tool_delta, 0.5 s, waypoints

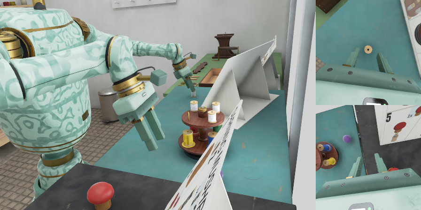R -33 287 510, 32 94 -12, -36 1 -93, 37. L 129 419 1254, 36 93 9, 22 0 -97, 52. Base. Camera 472, -3 37 93, 100 9 0

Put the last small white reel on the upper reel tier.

R500500500 L501499532500500499500 B500500500
